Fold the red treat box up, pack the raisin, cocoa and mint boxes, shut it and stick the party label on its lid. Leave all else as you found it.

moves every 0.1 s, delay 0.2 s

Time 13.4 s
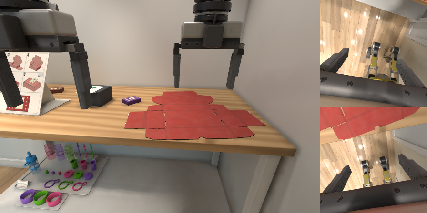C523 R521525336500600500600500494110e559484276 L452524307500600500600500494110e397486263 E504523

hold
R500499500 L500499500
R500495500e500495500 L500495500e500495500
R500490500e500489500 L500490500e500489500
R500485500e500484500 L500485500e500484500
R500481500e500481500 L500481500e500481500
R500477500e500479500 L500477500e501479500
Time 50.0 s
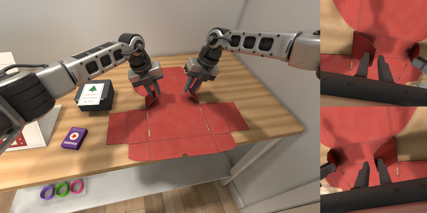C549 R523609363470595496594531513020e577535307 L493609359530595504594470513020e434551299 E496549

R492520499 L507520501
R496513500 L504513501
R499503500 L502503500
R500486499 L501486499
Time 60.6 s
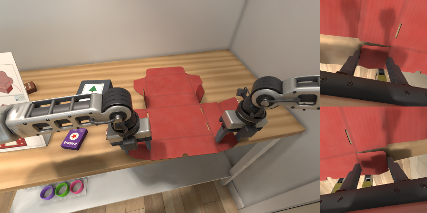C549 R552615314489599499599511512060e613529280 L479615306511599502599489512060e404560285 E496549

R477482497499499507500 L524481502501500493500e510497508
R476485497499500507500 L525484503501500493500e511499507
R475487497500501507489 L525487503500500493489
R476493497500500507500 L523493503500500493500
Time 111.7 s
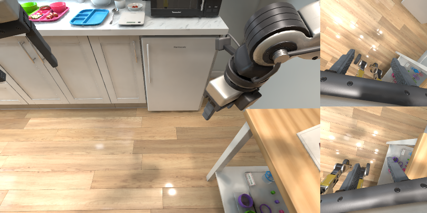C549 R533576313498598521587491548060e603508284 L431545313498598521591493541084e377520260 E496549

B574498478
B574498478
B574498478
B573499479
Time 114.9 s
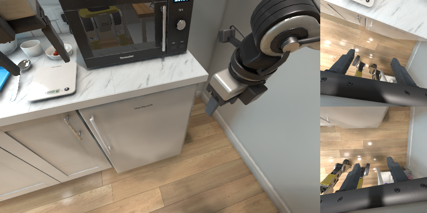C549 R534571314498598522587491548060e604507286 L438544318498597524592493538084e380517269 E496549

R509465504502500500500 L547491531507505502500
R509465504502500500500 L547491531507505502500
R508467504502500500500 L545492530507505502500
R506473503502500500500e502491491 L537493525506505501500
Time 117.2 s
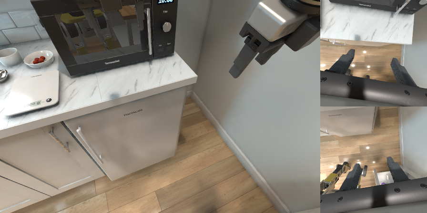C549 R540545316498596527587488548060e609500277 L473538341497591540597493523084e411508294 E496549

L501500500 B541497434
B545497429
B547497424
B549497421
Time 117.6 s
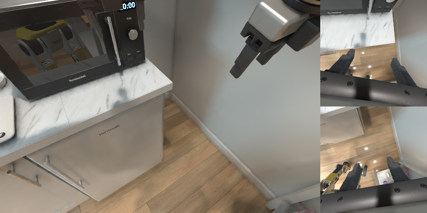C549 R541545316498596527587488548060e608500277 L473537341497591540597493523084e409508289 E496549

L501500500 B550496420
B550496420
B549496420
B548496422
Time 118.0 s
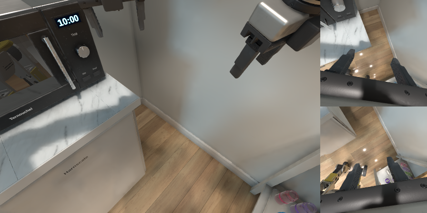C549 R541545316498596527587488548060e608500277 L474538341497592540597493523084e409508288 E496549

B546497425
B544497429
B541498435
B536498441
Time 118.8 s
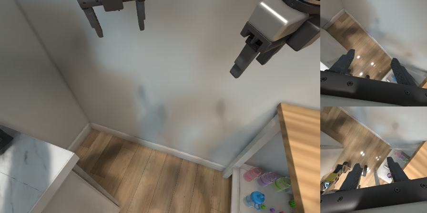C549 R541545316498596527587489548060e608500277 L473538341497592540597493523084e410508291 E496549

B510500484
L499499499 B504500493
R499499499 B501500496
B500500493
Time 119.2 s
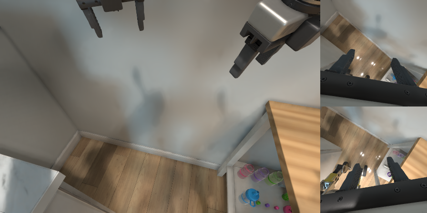C549 R540545316498596527587489548060e609500276 L473538341497592540597493523084e411508293 E496549

B500500488
B500500482
B500500476
L501500500 B500500470
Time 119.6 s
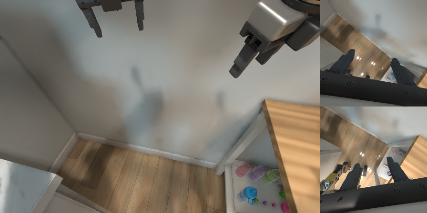C549 R540545316498596527587488548060e609500277 L473538341497591540597493523084e411508293 E496549

B500500465
B500500460
R501500500 B500500456
B500500451
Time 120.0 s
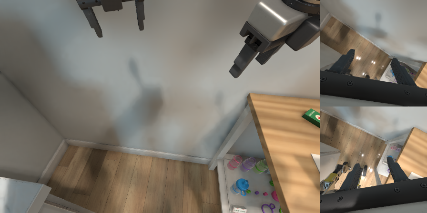C549 R540545316498596527587488548060e608500278 L473538341497591540597493523084e410508292 E496549

L501500500 B500500446
B500500442
B500500438
B500500435
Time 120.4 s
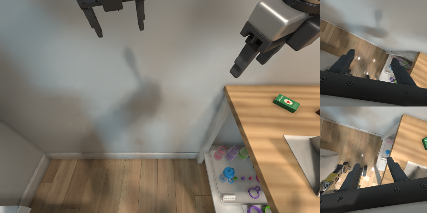C549 R541545316498596527587488548060e609500276 L473538341497591540597493523084e411508294 E496549

B500500431
B500500428
B500500425
B500500422
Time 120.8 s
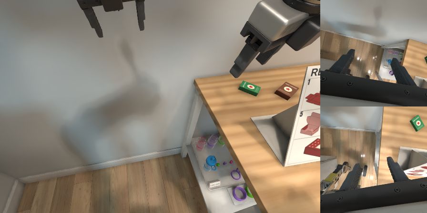C549 R541545316498596527587488548060e607500280 L473538341497592540597493523084e409508291 E496549

B500500420
R501500499 B500500418
B500500417
B500500416
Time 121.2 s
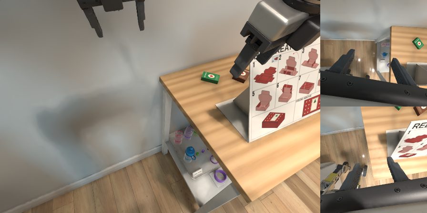C549 R541545316498596527587489548060e607500280 L473538341497592540597493523084e409508291 E496549

B500500415
B500500414
L501500500 B500500414
B500500415
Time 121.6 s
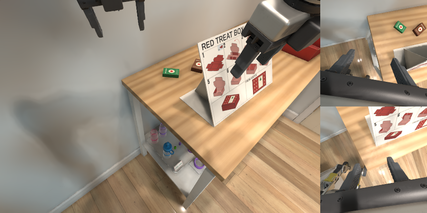C549 R541545316498596527587489548060e609501276 L473538341497592540597493523084e411508294 E496549

B500500416
B500500417
B500500418
B500500420
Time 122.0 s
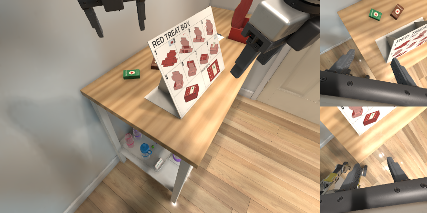C549 R541545316498596527587489548060e609501276 L474538341497592540597493523084e411508294 E496549

B500500422
B500500424
B500500427
B500500431
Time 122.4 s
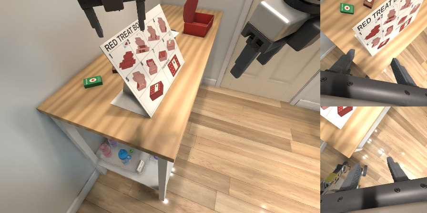C549 R541545316498596527587489548060e609501276 L474538341497592540597493523084e411508294 E496549

R499500500 L499500500 B500500434
B500500437
B500500441
B500500446
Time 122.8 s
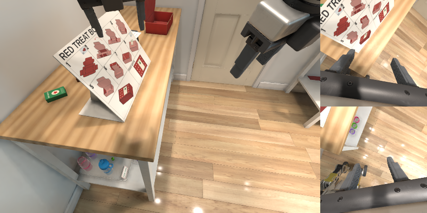C549 R541545316498596527587488548060e608500279 L473538341497591540597493523084e409508292 E496549

B500500450
B500500455
B500500460
L499500500 B500500465
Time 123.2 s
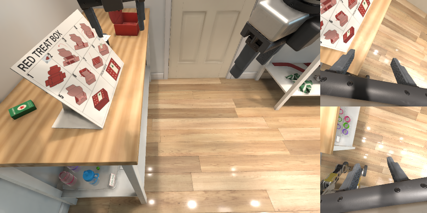C549 R541545316498596527587489548060e608500278 L473538341497591540597493523084e410508292 E496549

R499500501 B500500469
B500500475
B500500481
B500500486
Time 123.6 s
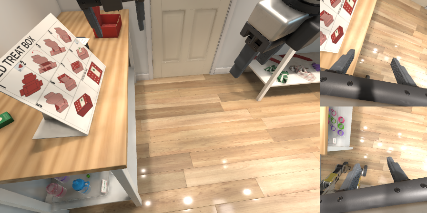C549 R540545316498596527587488548060e608500278 L473538341497591540597493523084e410508293 E496549

L499500499 B500500491
hold
hold
hold
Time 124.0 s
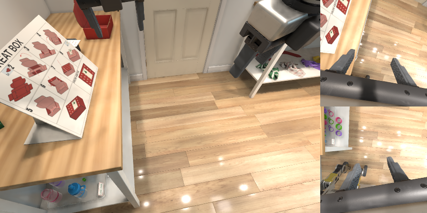C549 R540545316498596527587488548060e609500277 L473538341497591540597493523084e411508293 E496549

E511499
E535497
E566495
E589494
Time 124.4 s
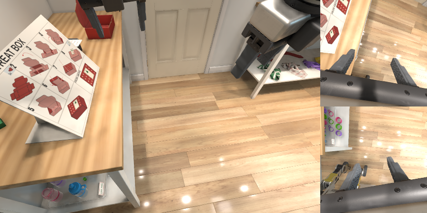C549 R542545315499596527588488546060e610500274 L476538342498591540597493521084e412508295 E497549

E594493
E576495
hold
hold
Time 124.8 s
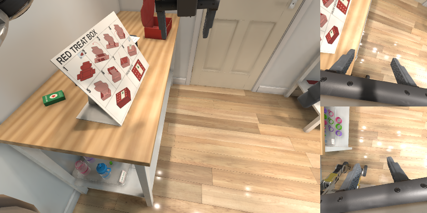C547 R571546291509596526599488508060e618501227 L520538341513591538598493482084e444509323 E520547

hold
hold
hold
hold
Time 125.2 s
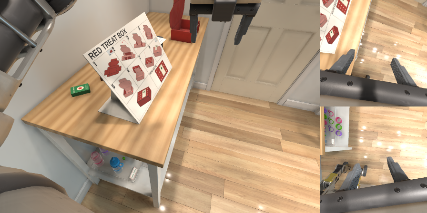C547 R576546285511596525599488501060e617501218 L528538339516591537597493475084e450509326 E524547

hold
L488500506501499500500
L474499512
L461499517502498500500
L454499520502497500500
L451499522502497501500
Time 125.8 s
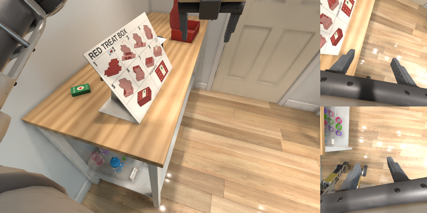C547 R576546285511596525599488501060e617501218 L520538342516591539597493476084e445510326 E524547

L451499523503497501500
L451499523503497501500
L451499522502497501500
L451499522502497501500
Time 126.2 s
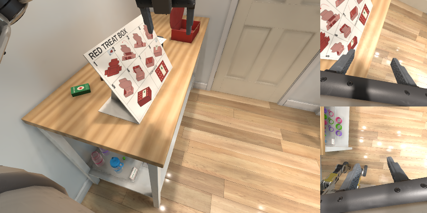C547 R576546285511596525599489501060e617501218 L499538352513589543598495480084e427513324 E524547

L451499522503497500500
L451499522503497500500
L451499522503497501500
L451498523502497501500
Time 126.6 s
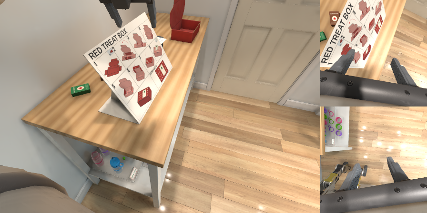C547 R576546285511596525599489501060e617501218 L478537361511588547599496484084e410517318 E524547

L451498523502497501500
L451499522503497501500
L451499522503497500500
L452499522503496500500
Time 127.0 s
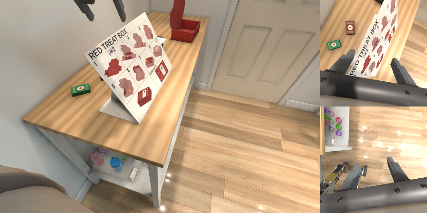C547 R576546285511596525599488501060e617501218 L456537371508586550599497488084e398520310 E524547

L452500523503496501500
L452503524503497501500
L454508525503497500500
L459517526503497500500
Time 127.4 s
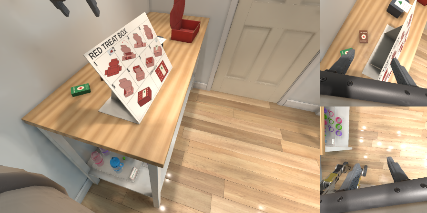C547 R576546285511596525599488501060e617501218 L435537381505584554600499493084e391523303 E524547

L465527527503496501500
L476536526503496501500
L487543524503497501500e501505500
L497547521502498501500e503505503
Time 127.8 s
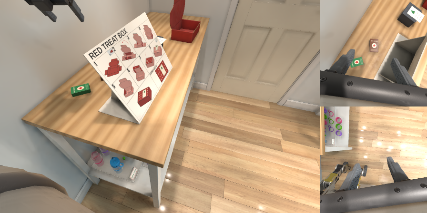C547 R576546285511596525599488501060e617501218 L417548393502581558600499499084e388526300 E524547

L504549519502498500500e506506507
L509550519
L510548520502499500500
L511547521502499500500
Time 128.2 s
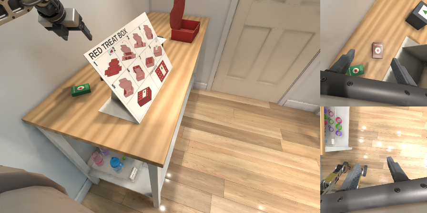C547 R576546285511596525599488501060e617501218 L417566401499580560600500501084e389528301 E524547

L513547521501499500500
L515546522
L517543522
L515534518
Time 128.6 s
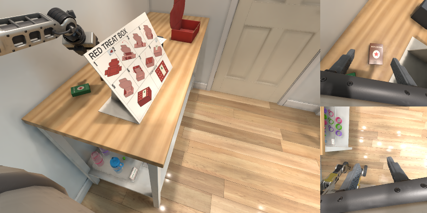C547 R576546285511596525599488501060e617501218 L421587411498579561600500503084e396533309 E524547

L511524513
L506513507
hold
hold
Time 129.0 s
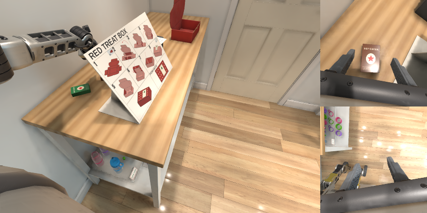C547 R576546285511596525599488501060e617501218 L427601418499579561600500503084e408540317 E524547

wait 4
L501499501
hold
hold
hold
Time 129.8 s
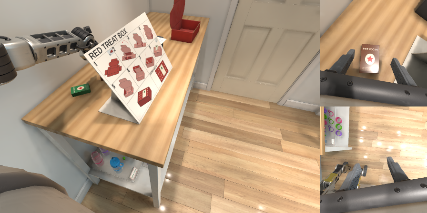C547 R576546285511596525599488501060e617501218 L427601418498579561600500503084e408540317 E524547

L499512499499500500500
L498524498497500500497
L499532498496500500500
L499533499497500500497
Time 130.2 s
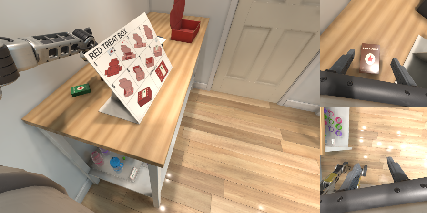C547 R576546285511596525599488501060e617501218 L427606418499580560600500503081e410542318 E524547

L500528499
L500520499
L500510500
hold
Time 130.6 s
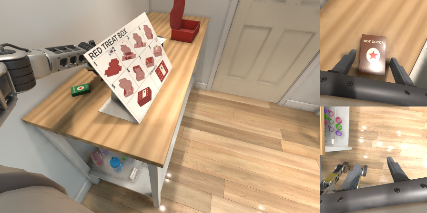C547 R576546285511596525599488501060e617501218 L426618417499582557600500503078e415548319 E524547

hold
L500500500500500500497
hold
L500500500500500500497
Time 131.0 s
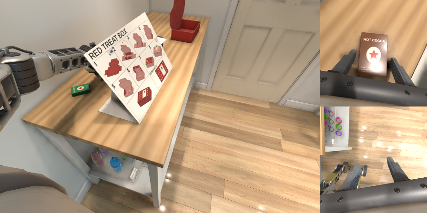C547 R576546285511596525599488501060e617501218 L426618417499582558600500503076e415548319 E524547

hold
L500500499500500500497
hold
L499500500500500500497
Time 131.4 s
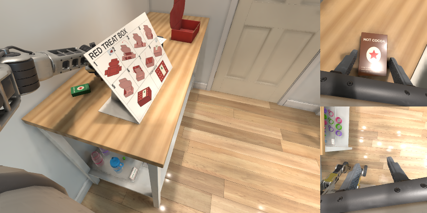C547 R576546285511596525599488501060e617501218 L427618417499582558600500503070e415548319 E524547

hold
L500500500500500500497
hold
L500500500500500500497
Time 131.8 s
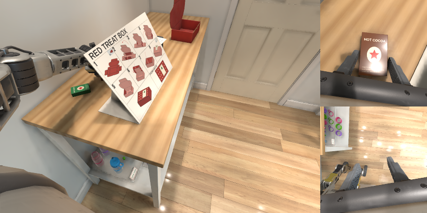C547 R576546285511596525599488501060e617501218 L426618417499582558600500503064e415548319 E524547

hold
L500500500500500500497
hold
L500500500500500500497
hold
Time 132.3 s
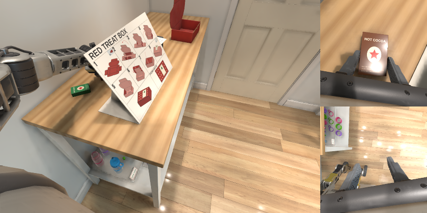C547 R576546285511596525599488501060e617501218 L426618417499582558600500503061e415548319 E524547

hold
L498484498
L496468496
L495458495500500500497
L496459494
L497474496500500500497
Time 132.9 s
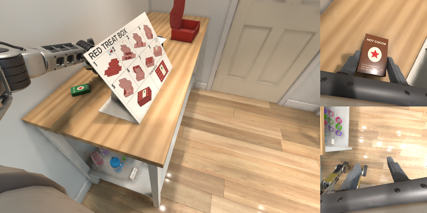C547 R576546285511596525599488501060e617501218 L425609416498582558600500503058e409542317 E524547

L499491499
hold
hold
L495498487500502500500
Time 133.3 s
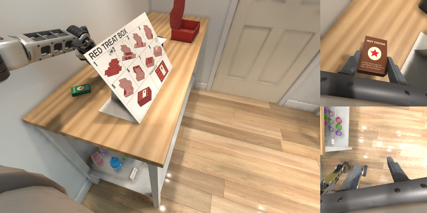C547 R576546285511596525599488501060e617501218 L424600415498582558600500503057e405539316 E524547

L490496473500503500500
L484494461499504500500
L483494454499505500500
L482493451500505500500
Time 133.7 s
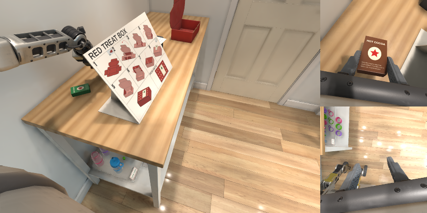C547 R576546285511596525599488501060e617501218 L422599409500582558600500500057e399538311 E524547

L483493449499505500500
L487494448498506500500
L493495447498508501500
L501496446497510502500
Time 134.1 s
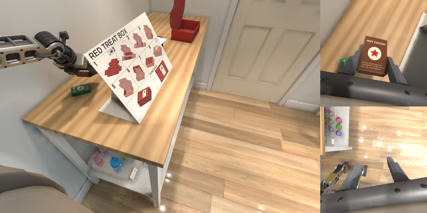C547 R576546285511596525599488501060e617501218 L414596386504582557600501492057e381531289 E524547

L509498446495512502500e486491465
L518500449493513503500e490495471
L526501451493514503500
L532503454492515504500
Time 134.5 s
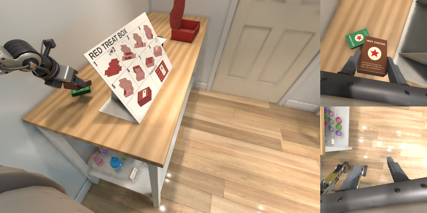C547 R576546285511596525599488501060e617501218 L415595365509585552598502479057e376526277 E524547

L537505458492515505500
L540505460492515505500
L540505461492515505500
L539505461491515505500
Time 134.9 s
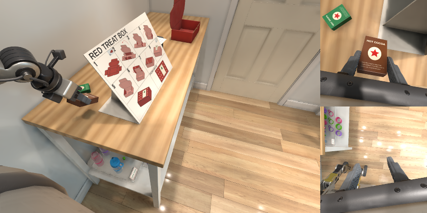C547 R576546285511596525599488501060e617501218 L428596345514590540591505459057e374525272 E524547

L540504462492516504500
L542505465493516503500
L545505470494515502500
L549505478497513499500
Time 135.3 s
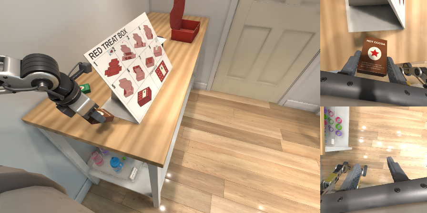C547 R576546285511596525599488501060e617501218 L448598327515596524577504436057e378528283 E524547

L552506488500512496500
L553506502504510492500e526515536
L553505514507507488500
L549504525510504486500
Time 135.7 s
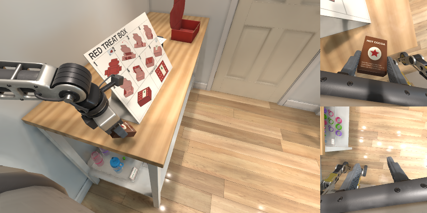C547 R576546285511596525599488501060e617501218 L470600319521596518563501422057e389536301 E524547

L544504530511502485500
L533502527509501487500
L522501520507500490500
L511500512504500494500
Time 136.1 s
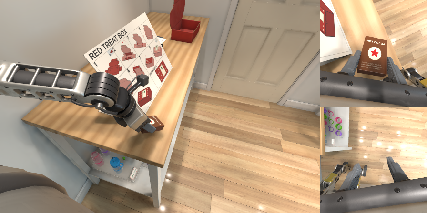C547 R576546285511596525599488501060e617501218 L490603329541586529558500419057e397542308 E524547

hold
hold
hold
hold
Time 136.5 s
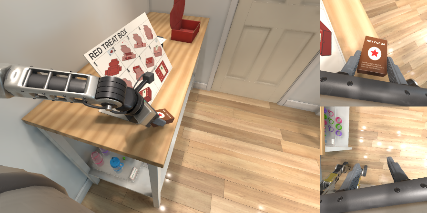C547 R576546285511596525599488501060e617501218 L494603333547582533558500418057e398543309 E524547

hold
hold
L499500500
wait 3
L499508500
